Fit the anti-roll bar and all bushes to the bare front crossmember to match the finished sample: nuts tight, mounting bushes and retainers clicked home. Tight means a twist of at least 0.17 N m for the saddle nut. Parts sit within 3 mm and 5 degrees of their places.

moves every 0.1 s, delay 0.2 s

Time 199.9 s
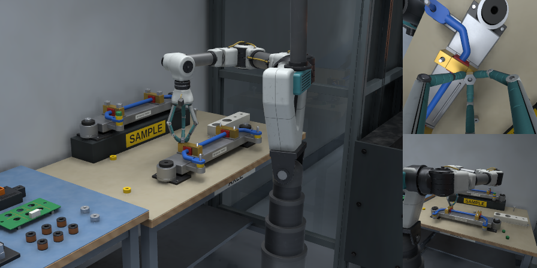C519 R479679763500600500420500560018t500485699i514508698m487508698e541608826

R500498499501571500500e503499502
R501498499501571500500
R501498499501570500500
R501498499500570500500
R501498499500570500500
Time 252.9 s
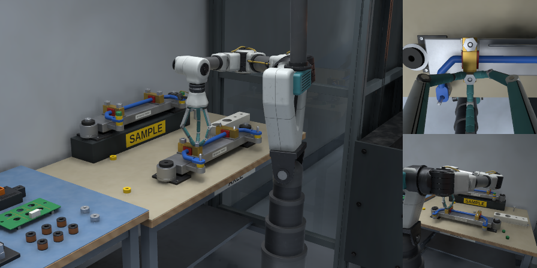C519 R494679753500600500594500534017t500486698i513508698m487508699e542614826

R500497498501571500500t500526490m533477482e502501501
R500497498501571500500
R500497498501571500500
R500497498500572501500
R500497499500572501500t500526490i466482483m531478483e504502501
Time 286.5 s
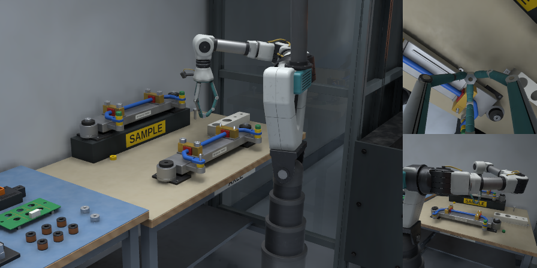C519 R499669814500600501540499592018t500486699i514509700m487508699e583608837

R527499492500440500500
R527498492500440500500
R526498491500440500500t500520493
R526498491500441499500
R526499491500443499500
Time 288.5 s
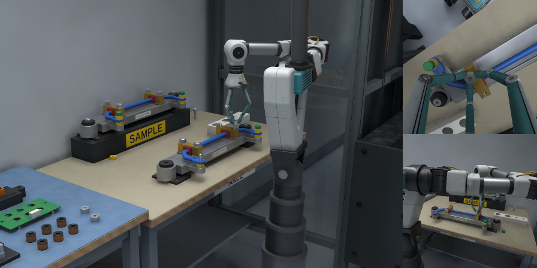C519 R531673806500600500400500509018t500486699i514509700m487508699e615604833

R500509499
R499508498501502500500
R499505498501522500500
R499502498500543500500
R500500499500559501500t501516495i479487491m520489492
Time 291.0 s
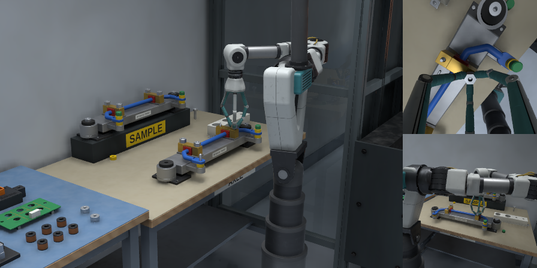C519 R530678807500600500580500440017t500486699i514508699m487508699e615605833

R501499498500567500500
R501499498500567500500
R501499498500568501500
R501499498500568500500
R501499498500568500500
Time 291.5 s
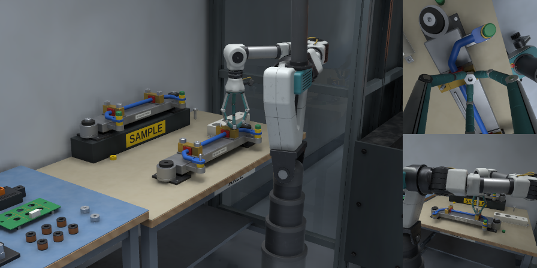C519 R531678807500600500495500400017t500486699i513508699m487508699e615605833

R501499498500567500500
R500499498501564500500
R500499498501546500500
Rt501517494i477487490m522486490
Rt501514495i480489492m518488492
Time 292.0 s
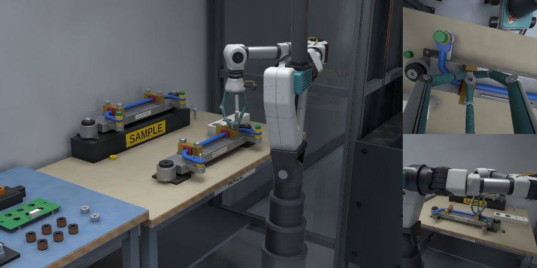C519 R531678807500600501416501446017t500486699i514508699m487508699e615605833

R500499498500502501500t501514495
Rt501515495
Rt501515495
hold
Rt500508498i490494497m509494497
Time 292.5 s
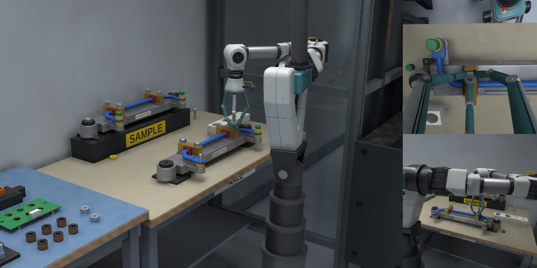C519 R531678807500600501409500458018t500485699i514508699m486507699e615605833

Rt500501500i500500501m501500500
Rt500499500i501500500m499500500
Rt500498500i501501500m499501500
Rt500498499i502501499m499501499
Rt500498500m498501500
Rt500492500i507504500m493504500
Ri505503500m494504500
hold
Ri501501500m499501500
R501499499500488500500
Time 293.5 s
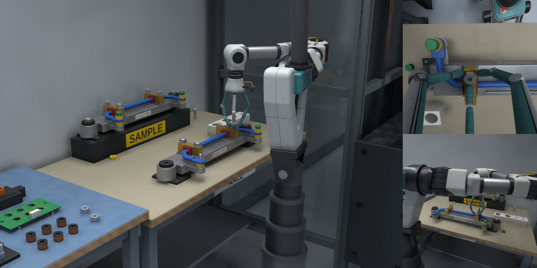C519 R531678806500600501409500458035t500476700i521512699m479512699e615605833

R501499499500466499500
R500499499500446499500
R500499498500435499500
R500499498500431500500
R501499498500430500500
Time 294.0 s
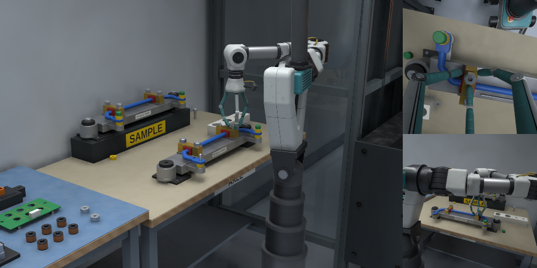C519 R531678807500600501425501433038t500474700i521513699m478513699e615605833

R501499499500430500500
R500499499500430500500
R500499499500430500500
R500499498500430500500
R500499498500430499500
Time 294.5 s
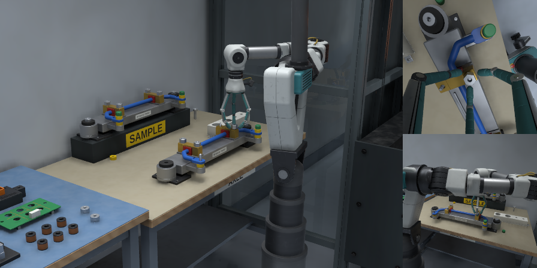C519 R531678807500600500516500401038t500474700i521513699m478513699e615605833

R500499498500430499500
R500499499500430500500
R501499499500430500500
R501499499500430500500
R500499498500430500500
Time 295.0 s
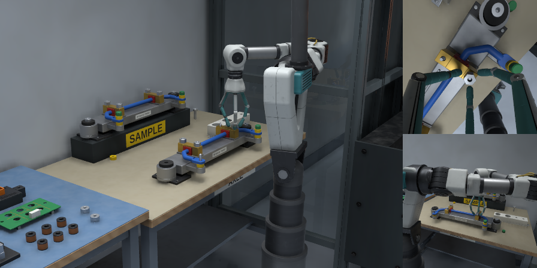C519 R531678806501600500592500461038t500474700i521513699m478513699e615605833

R500500498500431500500
R500500498500431500500
R501499498500430500500
R500499499500430500500
R500499499500430500500
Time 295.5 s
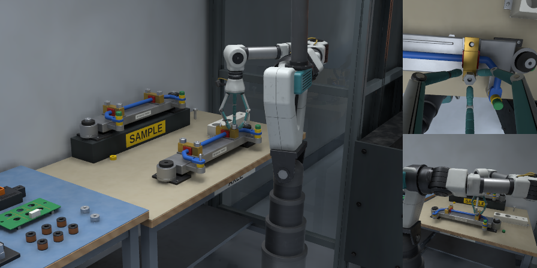C519 R531678806500600500582500557038t500474700i521513699m478513699e615605833

R500499499500430500500
R500499498500430499500
R500499498500430499500
R500499498500430499500
R501499499500430500500
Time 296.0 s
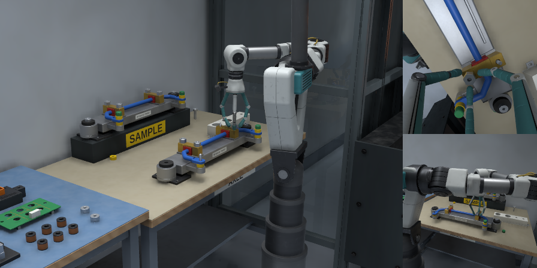C519 R531678807500600501495499600038t500474700i521513699m478513699e615605833

R501499499500442500500t500505500i496497500m505497500
R501499499500464500500m509495500
R500499498t500505500m504498500
Rt500505500i496498500m504498500
Rt500505500i496498500m502499500
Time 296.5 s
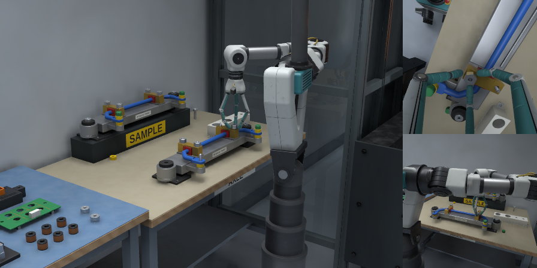C519 R531679807500600501419499559030t500478700i519511699m482510699e615605833

Rt500501500i499499500m502499500
Rt500505498i493496498m508495498
Rt500510496i487492495m514492495
Rt500511496i485492494m515491494
hold
R500498499500512500500
R500498499500533500500
R500498499500554500500
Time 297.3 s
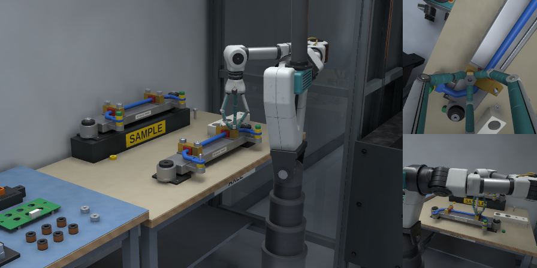C519 R531679807500600501417500556018t500485698i514508699m487508699e615605833

R500498498500565500500t500507498i489495496m511493496
R500498498501569501500
R500498498501570501500
R500498499501570501500t500509497i488495496m512493495
R500498499500570501500t500510497i486494495m514492494
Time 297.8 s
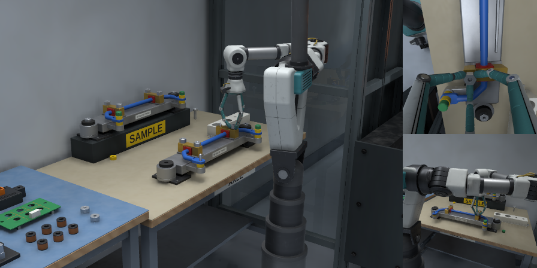C519 R531679807500600500472500596019t500484699i515508699m487508699e615606833

R500498499500570501500t500511496i484493494m515491493
R500498499500570500500t500512496i484492494m516490493
R500498499500570500500
R500498499500570500500
R500498499501570500500
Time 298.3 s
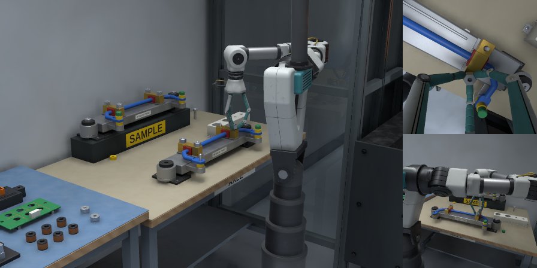C519 R531679806500600500566500575018t500484698i514508699m487507699e615605833

R501498499501570500500
R500498499501570500500
R501498499501570501500
R501498499501570501500
R501498499500570501500
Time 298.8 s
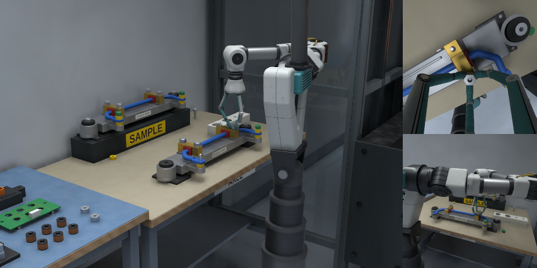C519 R531679806500600500599500484018t500484698i514508699m487507699e615606833

R501498499500570500500
R501498499500570500500
R501498499500570500500
R501498499500570500500
R501498499500570500500
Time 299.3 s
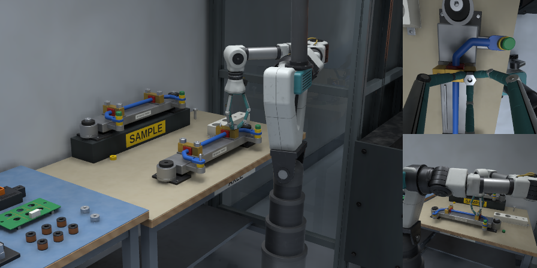C519 R530679806500600500538500408018t500485698i514508699m487507699e615606833

R501498499500570500500
R501498498501570500500
R501497498501570500500
R501497498500558500500t500505498i492496497m509495497
R501497498500536500500t500499500i500499500m500499500
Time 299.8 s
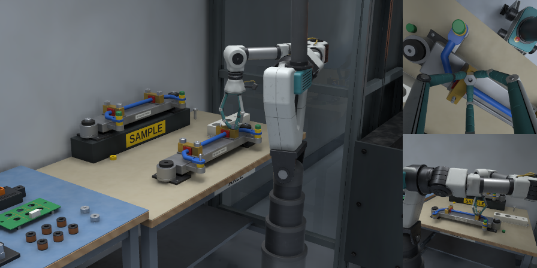C519 R531679807500600500442500418018t500485698i514508699m487508699e615605833

R501498498500516500500i501500500m499500500
Rt500498500i501501500m499500500
Rt500498500i501501500m499500500
Rt500497500i502502500m498500500
Rt500494500i505503500m493503499
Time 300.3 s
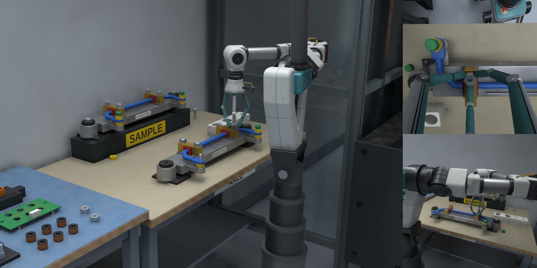C519 R531679807500600501409501458022t500483698i516509699m485510700e615606833

Rt500494501i505503500m493503500
Rm495503500
Rt500498501i502501500
R500498499t500499500
hold
hold
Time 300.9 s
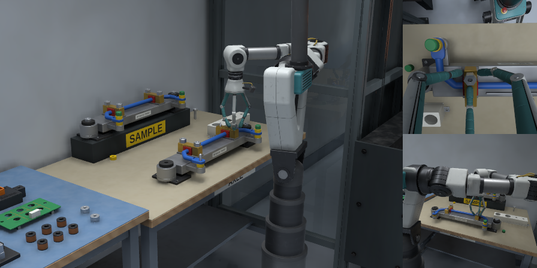C519 R531679807500600501409501458038t500475699i522513699m478513699e615606833

hold
R500499498500477500500
R500499498500455500500
R500499498500436500500
R500499498500431500500
R500499499500429500500
R500499499500429500500
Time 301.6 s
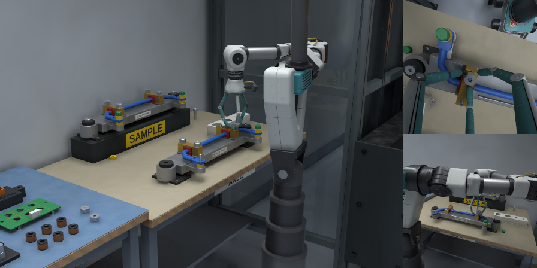C519 R531679807500600501432501426038t500475699i522513699m478513699e615606833

R501498499500429499500
R501498498500430499500
R500498498500429499500
R500499498500429500500
R500499498500429500500
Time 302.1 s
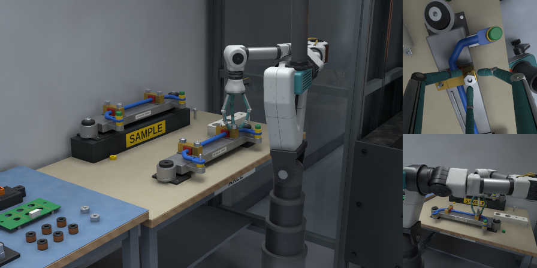C519 R531679807500600500528500404038t500475699i522513699m478513699e615606833

R500499498500429500500
R500499499500429500500
R500499499500429500500
R500499499500430500500
R500498498500430500500
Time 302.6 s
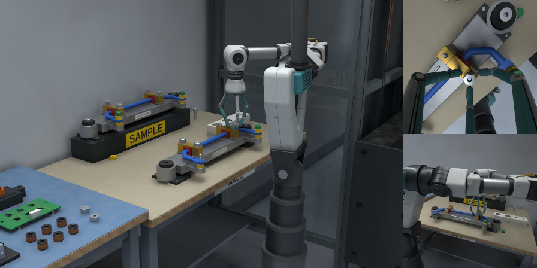C519 R531679806500600501597500474038t500475699i522513699m478513699e615606833

R500498498500429499500
R500499498500429499500
R500499498500429499500
R501499499500429500500
R501498498500429500500
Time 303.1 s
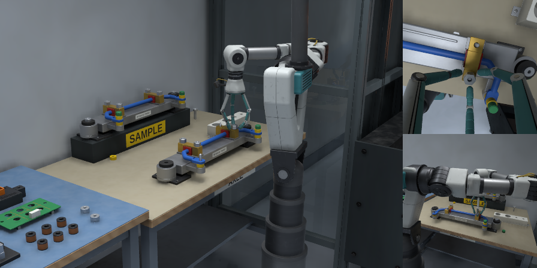C519 R531679807500600501573499569038t500475699i522513699m478513699e615606833

R501498499500429500500
R500499498500429499500
R500499499500429499500
R500499498500430499500
R500499498500433499500
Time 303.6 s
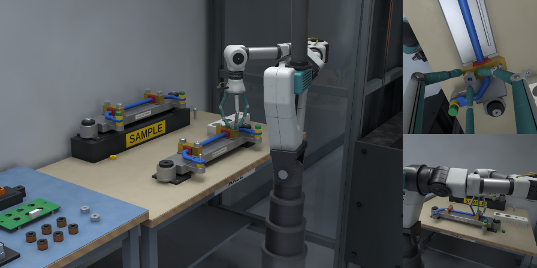C519 R531679807500600501479499598038t500475699i522513699m478513699e615606833

R500499498500452500500
hold
R500498499500491500500
Rt500502500i498499500m502499500
Rt500508500i493496500m507496500
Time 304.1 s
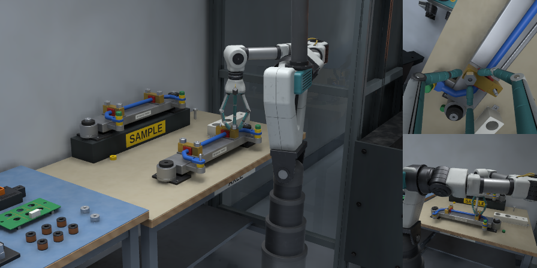C519 R531679807500600501414499551038t500475699i522513699m478513699e615606833

Rt500501500i498499500m503498500
Rt500506499i492495498m508495498
Rt500503500i498499500m502499500
Ri497498500m504498500
Rt500499501i501500501m499501501
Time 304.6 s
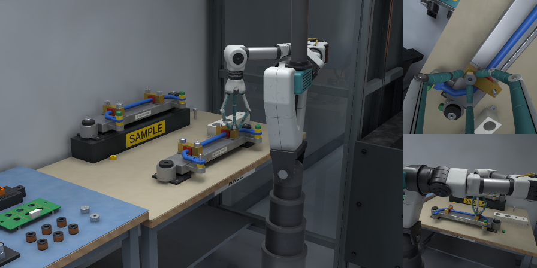C519 R531679807500600501413500550028t500479699i517510699m483510699e615606833

Rt500503499i495497498m505497498
R500499498500504500500t500506497i490495496m509495496
R500499498500523500500t500504498i493496498m506496498
R500499498500545500500t500504499i492496498m507496498
R500498498500562501500t500505498i491495497m508495497
R500499498500569501500t500506498i490495496m509494496
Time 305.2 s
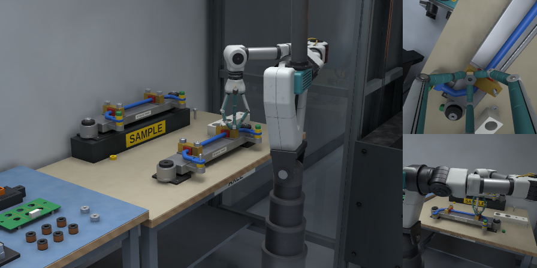C519 R531679807500600501417500555020t500484698i515508698m487508698e615606833

R500499498500570501500t500507498i489495496m510494496
R500498498500571500500t500508498i487494496m511493496
R500498499500571500500t500510497i486493495m513492495
R500498499500571500500i485493495m514491495
R500498499501571501500
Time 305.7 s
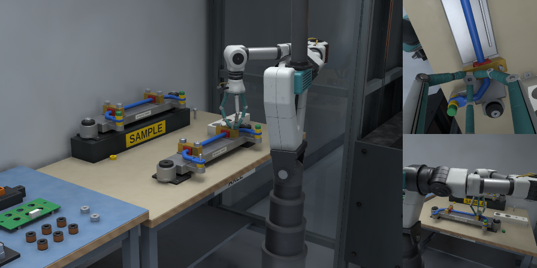C519 R531679807500600500496500600019t500484698i514507698m487508698e615606833

R500498499501571501500
R500498499501571500500
R500498499500571500500
R500498499500571500500
R500498499501571501500
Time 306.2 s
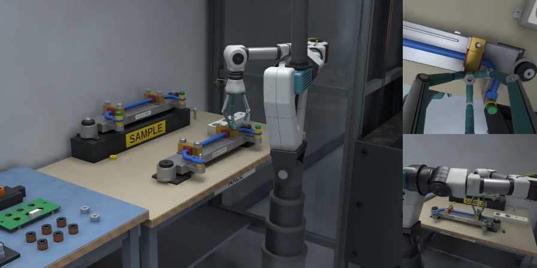C519 R531679806500600501583500555018t500484698i514507699m487507698e615606833

R500498499501571501500
R500498499501571501500
R500498499500571500500
R501498499500571500500
R501498499500571500500
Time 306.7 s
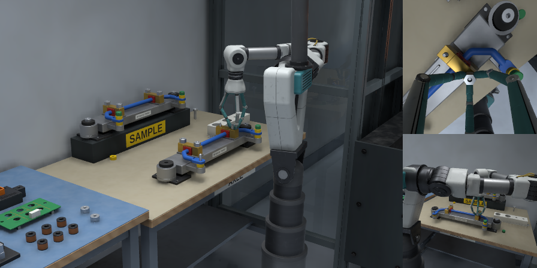C519 R531679806500600501590500457018t500484698i513508699m486507699e615606833

R501498499501571500500
R501498499501571500500
R501498499500571500500
R501498499500570501500
R501498499500571501500
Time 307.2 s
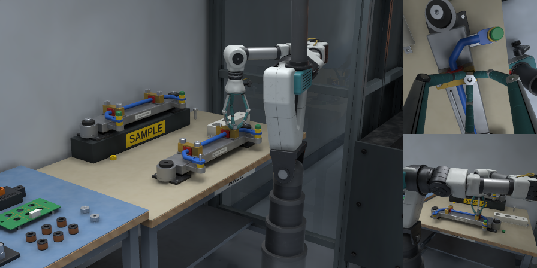C519 R531679806500600501510501401018t500484698i514508699m486508699e615606833

R501498498501571500500
R501498498500567500500t500507498i489494496m512493496
R501498498500548500500t500502500i496498499m504498499
R501498499500526500500t500499500i500501500m499500500
Rt500499500i501501500m499500500
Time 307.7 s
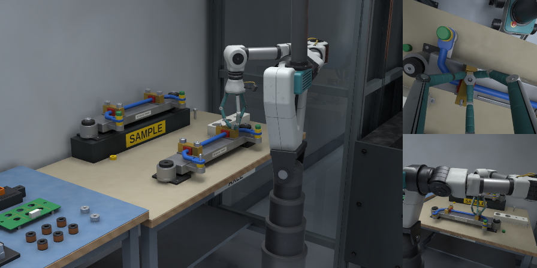C519 R531679807500600501421500439019t500484698i514508699m487508699e615606833

Rt500498500i501501500m498500500
Rt500497500i502501500m498500500
Rt500494500i505503500m494503500
Rt500494501i505503500
hold
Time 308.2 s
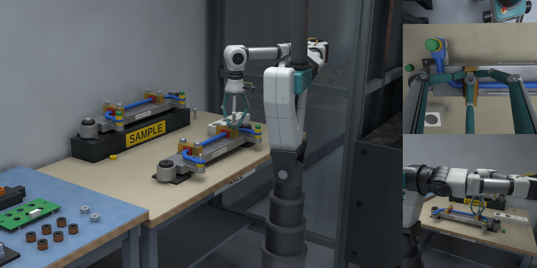C519 R531679807500600501409500458024t500482698i516510699m484509699e615606833

Rt500497501i502501500m498501500
hold
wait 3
R499499497
hold
hold
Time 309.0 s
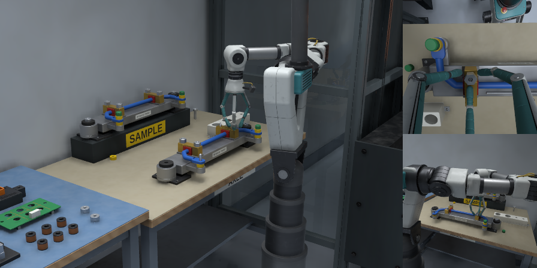C519 R531679807500600501409500458037t500475700i522513699m478513699e615606833

hold
R500499498500477500500
R500499498500455500500
R500499499500436500500
R500498499500431499500
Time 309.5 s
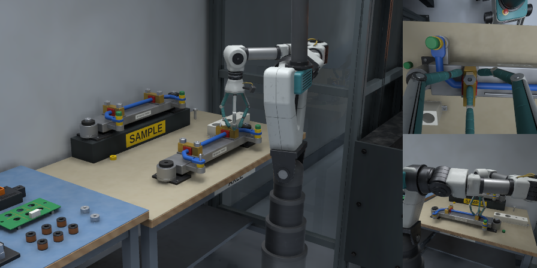C519 R531679806500600501415500448037t500475700i522513699m478513699e615606833

R500498499500429499500
R500499498500429499500
R500499498500429500500
R500499498500429500500
R500498498500429500500
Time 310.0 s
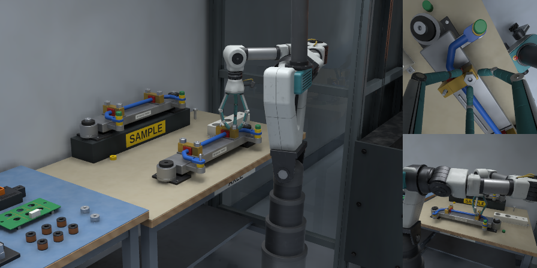C519 R530679806500600500497500400037t500475700i522513699m478513699e615607833

R500498498500429500500
R500499499500429500500
R501499499500430500500
R500499499500430500500
R500498498500429500500
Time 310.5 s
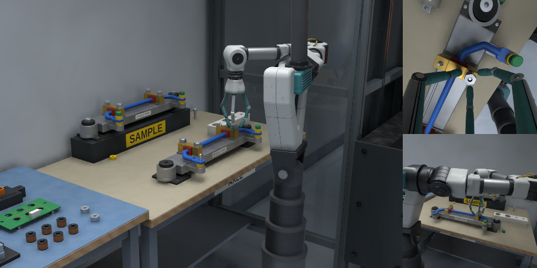C519 R531679806500600500584500446037t500475700i522513699m478513699e615606833

R500499498500429500500
R500499498500429499500
R500499498500429499500
R500499498500429500500
R500498499500429500500
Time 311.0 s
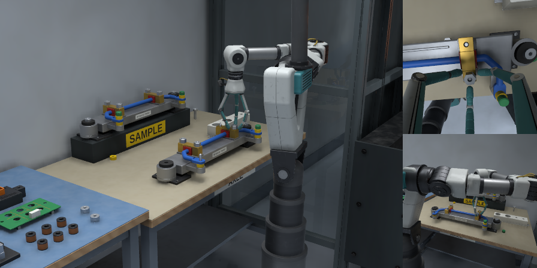C519 R531679806500600500590500544037t500475700i522513699m478513699e615606833

R500498499500429500500
R500498498500429500500
R500499498500429499500
R500499498500430499500
R500499498500430499500
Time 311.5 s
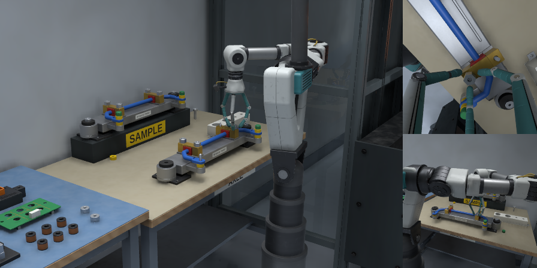C519 R530679806500600501509499600037t500475700i522513699m478513699e615606833

R500499499500429500500
R500499499500433500500
R500498498500452500500
R500498498500474500500
hold
